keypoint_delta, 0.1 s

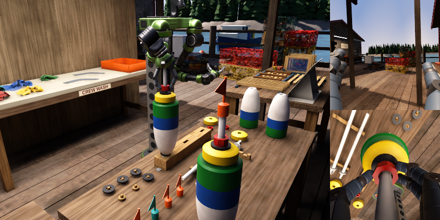R -2 296 1160, 0 100 0, -100 0 2, 34, tips 0 -26 146, 12 25 147, -12 25 147. L 463 414 2318, 21 -38 90, 98 12 -18, 126, tips 0 75 145, 12 -74 147, -12 -74 147. Base. Camera 726, 0 34 94, 100 1 0

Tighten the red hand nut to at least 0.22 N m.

R500501498479499486519499517t500511496i500492497m500493497 L500500500 B500500500
